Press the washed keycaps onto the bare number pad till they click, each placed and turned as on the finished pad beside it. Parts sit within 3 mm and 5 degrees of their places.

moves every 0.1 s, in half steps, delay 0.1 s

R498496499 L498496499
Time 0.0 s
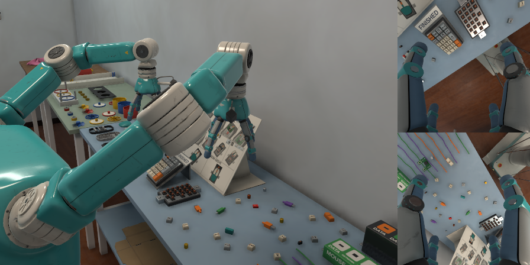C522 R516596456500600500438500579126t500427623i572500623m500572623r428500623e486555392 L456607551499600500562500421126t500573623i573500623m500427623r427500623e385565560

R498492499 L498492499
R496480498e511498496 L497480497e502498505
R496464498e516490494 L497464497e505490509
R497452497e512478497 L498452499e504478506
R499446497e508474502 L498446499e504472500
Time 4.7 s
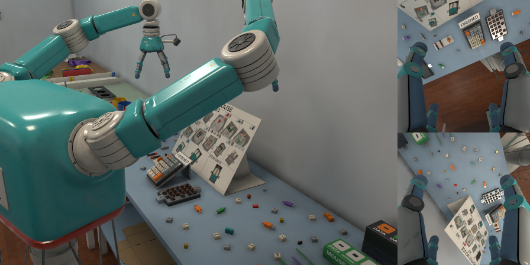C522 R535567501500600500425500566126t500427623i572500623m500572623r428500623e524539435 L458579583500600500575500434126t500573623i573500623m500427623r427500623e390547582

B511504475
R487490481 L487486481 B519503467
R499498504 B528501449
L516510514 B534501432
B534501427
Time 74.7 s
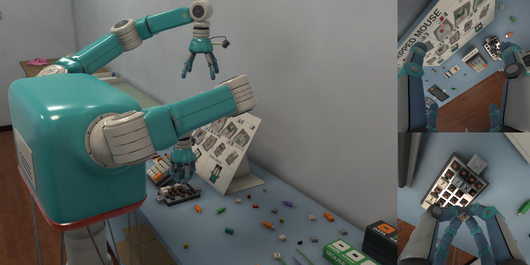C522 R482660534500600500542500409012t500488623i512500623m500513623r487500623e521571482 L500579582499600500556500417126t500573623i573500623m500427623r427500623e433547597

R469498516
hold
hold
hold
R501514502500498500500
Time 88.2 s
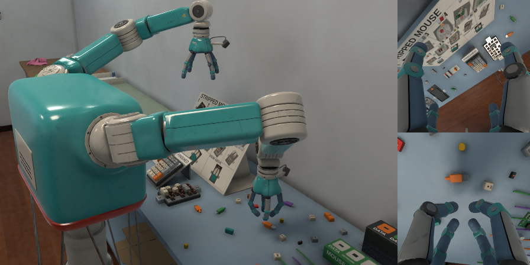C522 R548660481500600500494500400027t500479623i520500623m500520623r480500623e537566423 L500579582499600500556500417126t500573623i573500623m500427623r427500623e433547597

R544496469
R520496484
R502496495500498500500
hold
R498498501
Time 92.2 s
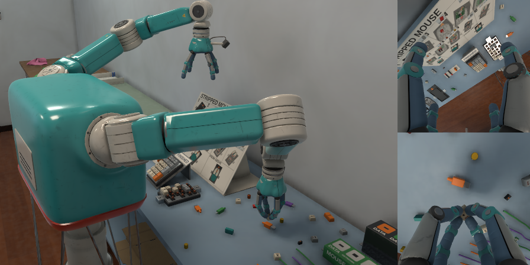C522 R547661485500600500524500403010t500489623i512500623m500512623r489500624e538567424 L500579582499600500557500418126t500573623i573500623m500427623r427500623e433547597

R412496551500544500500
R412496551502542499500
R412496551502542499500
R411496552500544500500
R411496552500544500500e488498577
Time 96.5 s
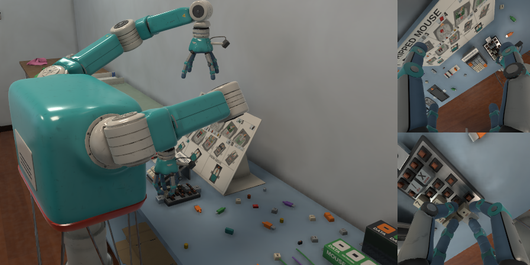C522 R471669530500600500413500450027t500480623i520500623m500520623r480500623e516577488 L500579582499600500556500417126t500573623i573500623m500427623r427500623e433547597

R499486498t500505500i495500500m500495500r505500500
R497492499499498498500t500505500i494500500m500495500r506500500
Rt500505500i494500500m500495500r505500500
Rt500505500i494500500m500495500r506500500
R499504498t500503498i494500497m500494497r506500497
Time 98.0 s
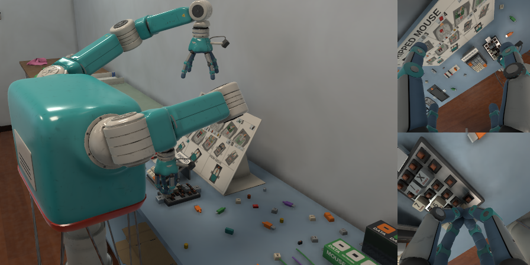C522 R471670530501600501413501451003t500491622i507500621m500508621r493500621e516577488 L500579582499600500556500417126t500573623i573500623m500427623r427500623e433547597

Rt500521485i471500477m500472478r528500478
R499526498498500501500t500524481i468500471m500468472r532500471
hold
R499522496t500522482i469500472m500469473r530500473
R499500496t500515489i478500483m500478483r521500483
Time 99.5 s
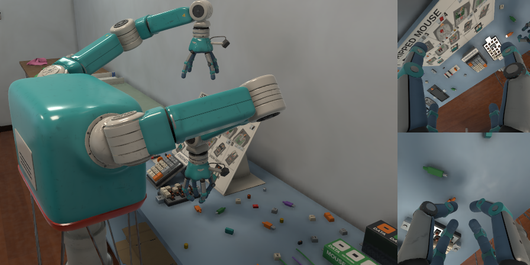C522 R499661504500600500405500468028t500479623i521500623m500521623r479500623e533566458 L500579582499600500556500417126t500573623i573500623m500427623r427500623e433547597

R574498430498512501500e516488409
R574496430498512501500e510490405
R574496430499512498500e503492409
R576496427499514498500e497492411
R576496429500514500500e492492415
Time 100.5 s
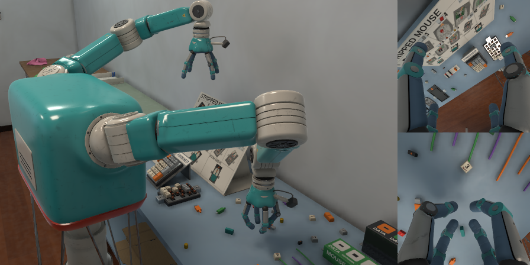C522 R542660466500600501400500492028t500479623i521500623m500521623r479500623e534562410 L500579582499600500556500417126t500573623i573500623m500427623r427500623e433547597

R544498456500508500500
R524498478500504500500e496494495
R506496493e500494504
Re501500502
hold
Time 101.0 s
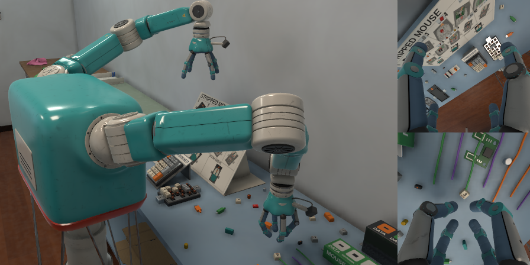C522 R550660458500600500400500497028t500479623i521500623m500521623r479500623e531561404 L500579582499600500557500417126t500573623i573500623m500427623r427500623e433547597

hold
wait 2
R498498501
hold
hold
R503520497
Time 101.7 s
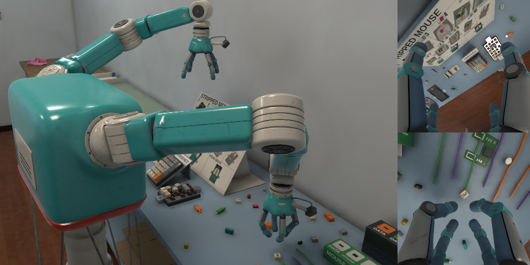C522 R550660458500600500400500497028t500479623i521500623m500521623r479500623e531562404 L500579582499600500556500417126t500573623i573500623m500427623r427500623e433547597

R505542492
R505554492
R504554494
R501544497
R499530498
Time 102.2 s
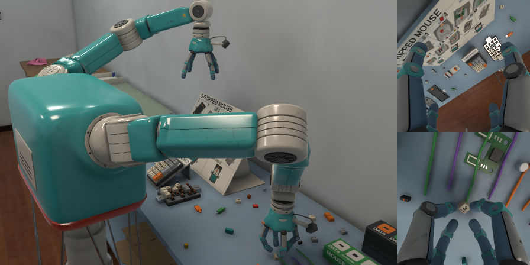C522 R551673457500600500400500497028t500479623i521500623m500521623r479500623e534568407 L500579582499600500556500417126t500573623i573500623m500427623r427500623e433547597

R499514498
hold
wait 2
Rt500505500i495500500m500495500r505500500
R499498498
Rt500505500i495500500r505500500
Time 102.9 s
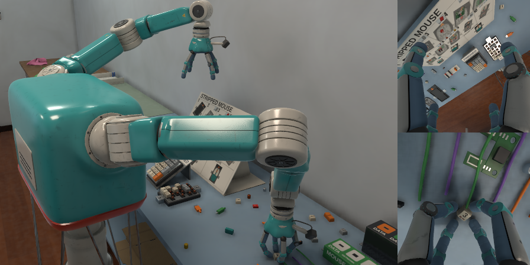C522 R551676457500600500400500497027t500480623i520500623m500520623r479500623e535570409 L500579582499600500556500417126t500573623i573500623m500427623r427500623e433547597

Rt500505500i495500500m500495500r506500500
R499496498t500505500i495500500m500495500r505500500
Rt500505500i495500500m500495500r506500500
Rt500505500i495500500m500495500r506500500
Rt500502499i497500499m500497499r503500499
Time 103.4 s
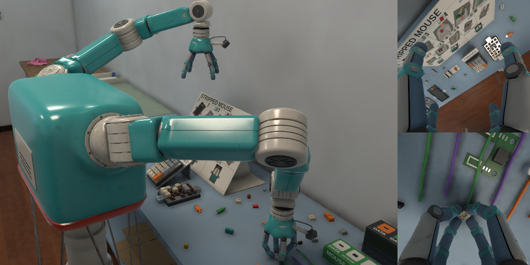C522 R551676456500600500400500497013t500487624i514500624m500514624r486500624e535570408 L500579582499600500556500417126t500573623i573500623m500427623r427500623e433547597

Rt500505497i492500496m500492496r508500496
Rt500507495i489500493m500488493r511500493
Ri490500494m500489494
hold
R498484501500498500500m500491495
R498460501500494500500t500506497
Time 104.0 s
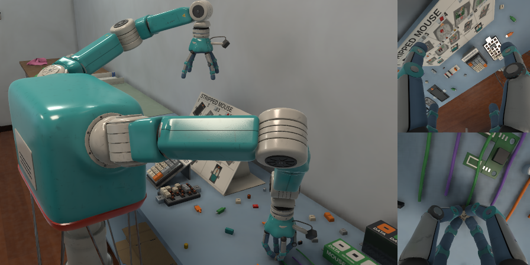C522 R551676456500600500400500497010t500488623i512500623m500512623r488500623e535570408 L500579582499600500556500417126t500573623i573500623m500427623r427500623e433547597

R490438519500482500500
R479430546500462500500e497462516
R468444569498448501500
R460470587498446501500
R451490593500446500500
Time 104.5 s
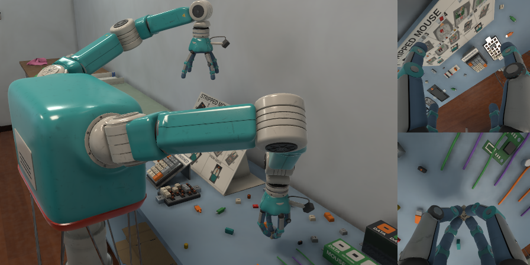C522 R547662466500600500404500471010t500488623i512500623m500512623r488500623e534563411 L500579582499600500556500417126t500573623i573500623m500427623r427500623e433547597

R444496591500446500500
R439496589500446500500
R436496586500446500500e505502588
R432496581500446500500
R427496580502446499500
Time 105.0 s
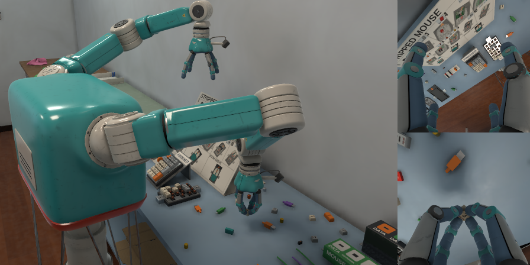C522 R532661490500600499432499427010t500488623i512500623m500512623r488500623e537564433 L500579582499600500556500417126t500573623i573500623m500427623r427500623e433547597

R425498574502446499500
R421496570500446500500
R416496567500446500500e478502585
R413496564500448500500
R411496558500448500500
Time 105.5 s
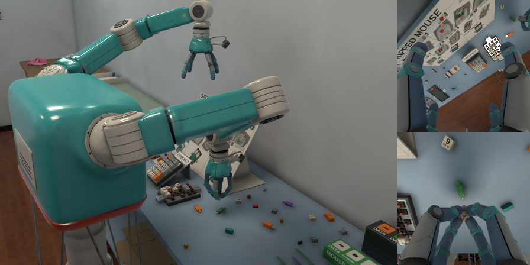C522 R511661511500600500478500402010t500488623i512500623m500512623r488500623e534565457 L500579582499600500557500418126t500573623i573500623m500427623r427500623e433547597

R409496555501446502500
R407496549501446502500
R404496546500446500500
R412496539500452500500
R427498529500462500500
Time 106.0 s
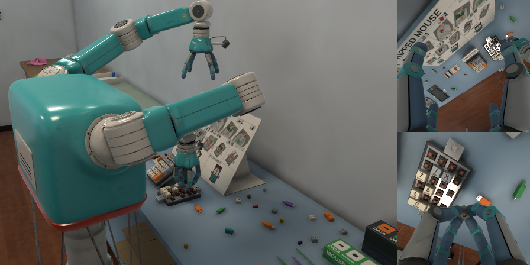C522 R485660526500600500529500404010t500488623i512500623m500512623r488500623e524568478 L500579582499600500556500417126t500573623i573500623m500427623r427500623e433547597

R456498518500476500500
R479496508
R494496502502498499500
hold
R499498498500500500500
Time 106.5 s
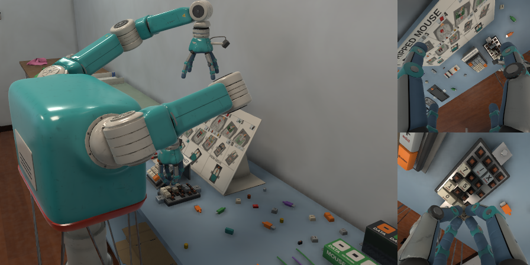C522 R475660531500600500548500412010t500488623i512500623m500512623r488500623e518570486 L500579582499600500556500417126t500573623i573500623m500427623r427500623e433547597

R502506499
R503520503
R502526506
R501526504e495516508
R500522500e495514508
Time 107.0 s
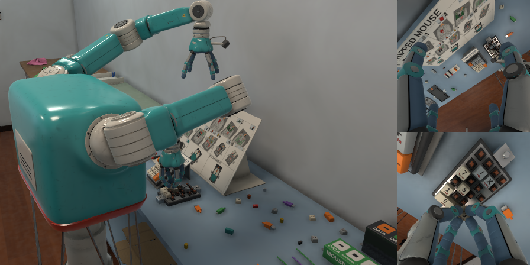C522 R475664532500600500548500412010t500488623i512500623m500512623r488500623e517573486 L500579582499600500556500417126t500573623i573500623m500427623r427500623e433547597

R500518500e496510506
R500512500e497508503
Re499506503
R497498499
hold
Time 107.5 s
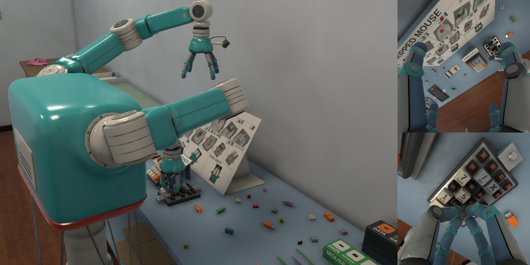C522 R476669532500600500548500412010t500488623i512500623m500512623r488500623e516575488 L500579582499600500557500418126t500573623i573500623m500427623r427500623e433547597

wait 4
R497498499
hold
hold
hold
Rt500503499i495500498m500495498r505500498
Rt500499500i499500500m500499500r501500500
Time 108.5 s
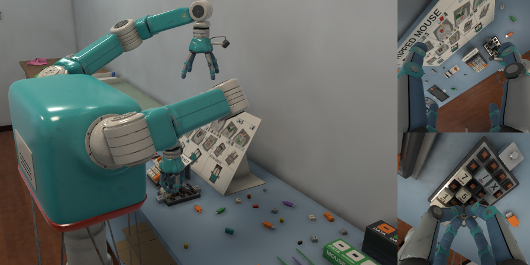C522 R475669532500600500548500412010t500488623i512500623m500512623r488500623e516575488 L500579582499600500556500417126t500573623i573500623m500427623r427500623e433547597

R498496501t500499500i502500500m500502500r499500500
Rt500497500i503500500m500503500r497500500
Rt500497499i504500499m500504499r496500499
R499498498t500494500i506500500m500506500r493500500
Rr494500500
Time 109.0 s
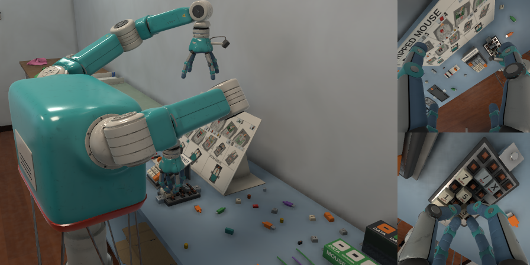C522 R475669532500600500548500412018t500485623i516500623m500516623r485500623e516575488 L500579582499600500556500417126t500573623i573500623m500427623r427500623e433547597

hold
hold
Rt500499500
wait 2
R499490498500508500500t500505500i495500500m500494500r505500500
R501484497500516500500
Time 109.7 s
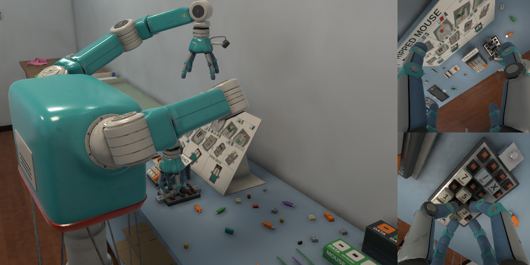C522 R475669532500600500547500412027t500480623i520500623m500520623r480500623e516575488 L500579582499600500556500417126t500573623i573500623m500427623r427500623e433547597

R500488500500512500500t500505500i495500500r505500500
R500492500t500505500i494500500m500494500r506500500
Rt500505500i494500500m500494500r505500500
R499498498t500505500i494500500m500494500r506500500
R497504499t500504498i493500497m500493497r507500497
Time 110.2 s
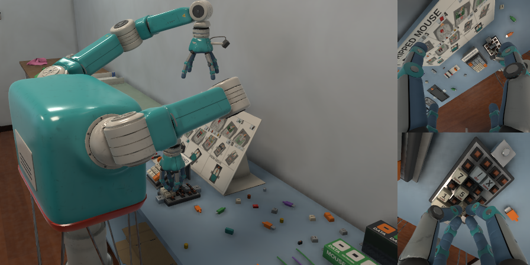C522 R476667532500600500541500409010t500488623i512500624m500512624r487500624e517574487 L500579582499600500556500417126t500573623i573500623m500427623r427500623e433547597

R497508499t500515491i478500486m500478485r522500486
R499508498t500505498i492500496m500492496r508500496
R499508498t500505498i491500495m500490495r508500496
R498504501500492500500t500500501i498500499m500497499r502500499
R498502501500484500500r502500499
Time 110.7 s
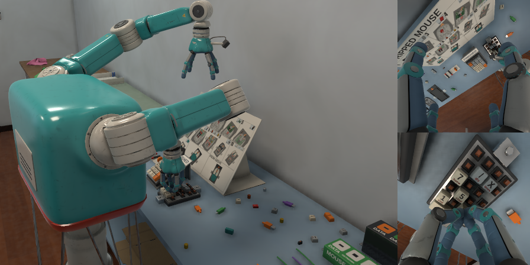C522 R476669532500600500542500409000t500493622i507500622m500506622r493500622e517575487 L500579582499600500556500417126t500573623i573500623m500427623r427500623e433547597

R497510499500488500500t500506497i490500494m500490494r510500495
R499518498t500499500i501500501m500502501r499500501
R499522496t500499501m500503502
R499526498r498500502
R499528498i502500502m500504503
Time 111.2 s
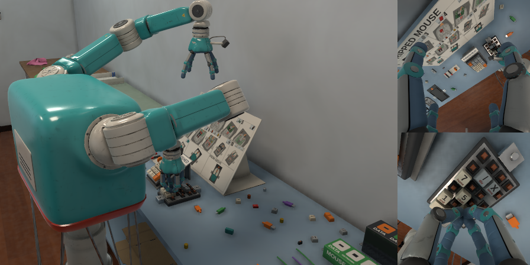C522 R476670532500600500548500412002t500491623i507500621m500507621r493500621e517576488 L500579582499600500556500417126t500573623i573500623m500427623r427500623e433547597

Rr498500503
Ri503500503m500505504r497500503
Rr497500504
R499524498t500494500i509500503m500511504r491500504
R500504496t500487500i519500503m500521504r481500504
R506478493i521500503m500524503r478500503
R529458481500506500500i513500501m500519502r478500503
R554448467500512500500i502500499m500503499r494500500
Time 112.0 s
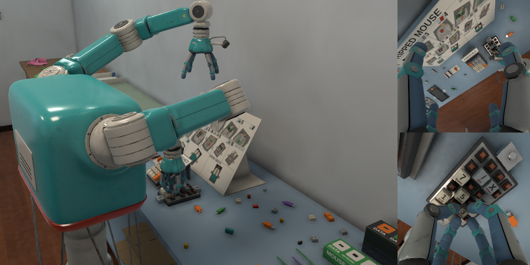C522 R476668532500600500548500412026t500481623i520500624m500521625r481500624e517575487 L500579583499600500557500418126t500573623i573500623m500427623r427500623e433547597

R573466456500512500500i497500499m500496499r503500499
R586486451500512500500m500494499
R592496449500512500500r505500499e541486427
R592498449500512500500
R589496448500514500500
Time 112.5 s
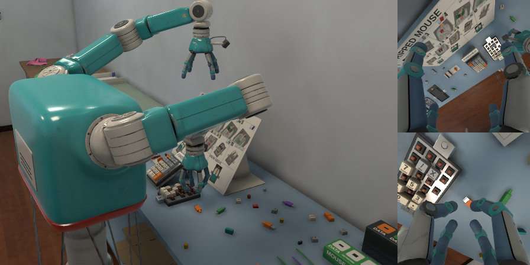C522 R497661520500600500538500407030t500478623i522500623m500522624r477500624e529567469 L500579582499600500556500417126t500573623i573500623m500427623r427500623e433547597

R589496448500514500500
R590498450499512498500
R592496449499512498500
R590496450500512500500e513498436
R589496448500512500500e508498442
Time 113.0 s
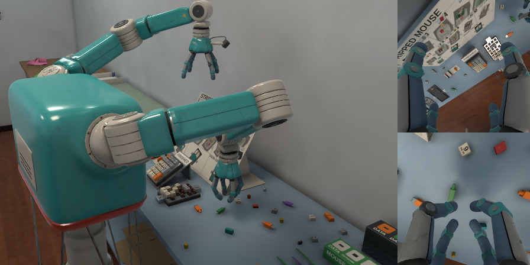C522 R523661506500600500526500403030t500478623i521500623m500522623r479500624e536566448 L500579582499600500556500417126t500573623i573500623m500427623r427500623e433547597

R589496448500512500500e506502447
R592496449500512500500
R592496449500512500500
R590496450499514498500
R588496450499514498500
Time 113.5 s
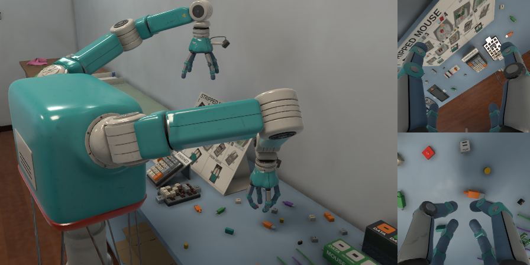C522 R549661492499600500514500401030t500478623i521500623m500522623r479500624e538567432 L500579582499600500556500417126t500573623i573500623m500427623r427500623e433547597

R588496450500512500500
R591496447500512500500
R588496450500512500500
R570496459500510500500
R553496470499508498500
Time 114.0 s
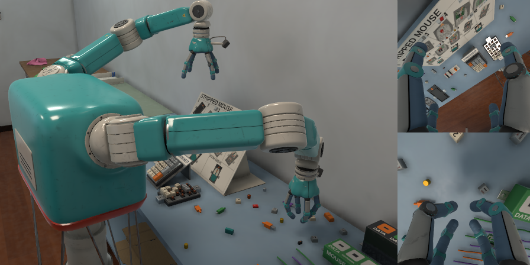C522 R574660479499600500502500400030t500478623i521500623m500522623r479500624e538572426 L500579582499600500556500417126t500573623i573500623m500427623r427500623e433547597

R528496483
hold
hold
R498496501
R500500500
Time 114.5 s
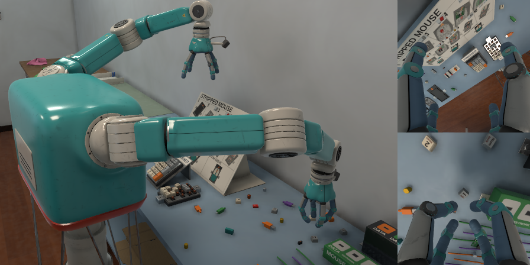C522 R581660474500600500498500400030t500478623i521500623m500522623r479500624e539574426 L500579582499600500556500417126t500573623i573500623m500427623r427500623e433547597

R503518503
R507538506
R507552506e503534526
R506556504e502534529
R503544503e500534517
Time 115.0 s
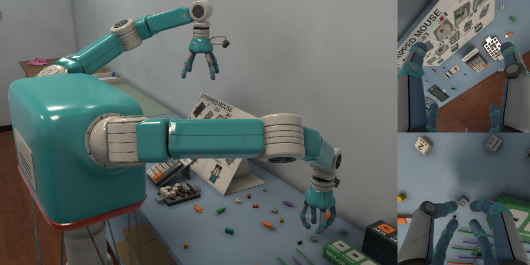C522 R583668476500600500498500400030t500478623i521500623m500522623r479500624e539579429 L500579582499600500556500417126t500573623i573500623m500427623r427500623e433547597

R500530500e499524509
R497514499
R497502499
hold
hold
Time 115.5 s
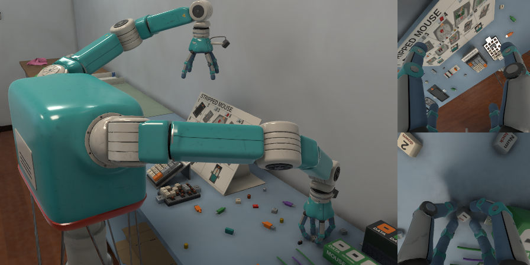C522 R583676476500600500498500400030t500478623i521500623m500522623r479500624e539584432 L500579582499600500556500417126t500573623i573500623m500427623r427500623e433547597

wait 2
Rt500505500i495500500m500494500r506500500
hold
Rt500505500i494500500m500494500r506500500
Rt500505500i494500500m500494500r506500500
Rt500505500i494500500m500494500r506500500
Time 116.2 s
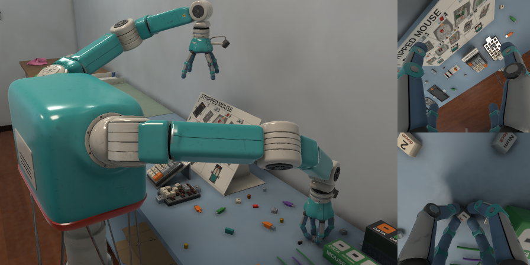C522 R583676476500600500498500400019t500484623i517500623m500516624r484500624e539584432 L500579582499600500556500417126t500573623i573500623m500427623r427500623e433547597

Rt500505500i494500500m500494500r506500500
Rt500505500i494500499m500493499r507500499
R499496498t500502498i495500497m500495497r506500497
Rt500506496i490500494m500490494r511500494
Rt500507495i488500493m500488492r512500492
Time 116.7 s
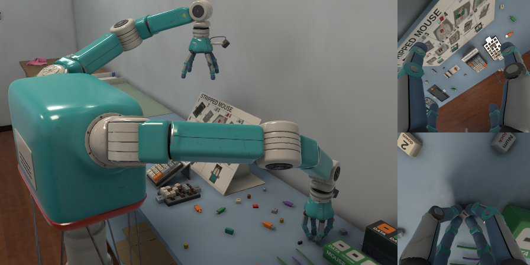C522 R583676476500600500498500400011t500487624i513500624m500512624r488500625e539584432 L500579582499600500556500417126t500573623i573500623m500427623r427500623e433547597

Ri489500494m500489494r511500493
R498496501t500506497r511500494
Rm500490495
hold
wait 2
R496472500
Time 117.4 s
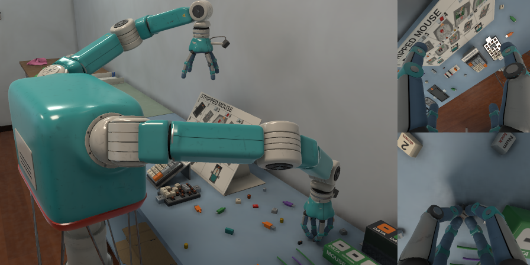C522 R583676476500600500498500400010t500488623i512500623m500511623r489500623e539584432 L500579582499600500556500417126t500573623i573500623m500427623r427500623e433547597

R491446503500498500500
R470432517500492500500
R444436533500488500500
R425458545500486500500
R414482551500486500500
